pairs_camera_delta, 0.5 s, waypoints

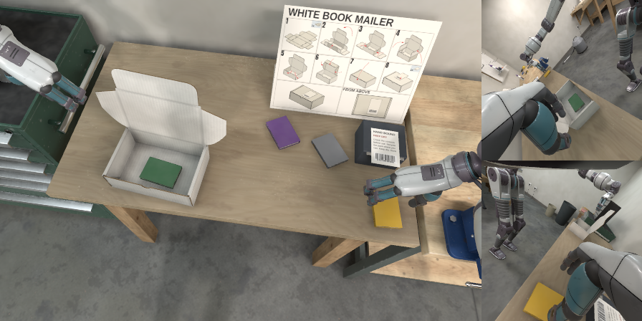R 381 99 791, -6 45 89, -99 -11 -1, 86, tips 21 5 153, 30 112 155, 6 111 154. L -413 -142 730, 4 31 95, -92 -36 16, 37, tips 22 -29 153, 30 -87 155, 5 -87 155. Base. Camera 1698, 2 -46 -89

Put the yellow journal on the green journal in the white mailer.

R: position x=+10 y=+1 z=+2 rotation rx=-0.1 ry=+0.3 rz=-0.7 grip=+1 thumb thumb_x=+0 thumb_y=+0 thumb_z=+0 index index_x=+0 index_y=+0 index_z=+0 middle middle_x=+0 middle_y=+0 middle_z=+0 | L: position x=+0 y=+0 z=+0 rotation rx=-0.1 ry=+0.0 rz=+0.0 grip=+1 thumb thumb_x=+0 thumb_y=+0 thumb_z=+0 index index_x=+0 index_y=+0 index_z=+0 middle middle_x=+0 middle_y=+0 middle_z=+0 | base forward=+0 left=+0 turn_left=+0.0
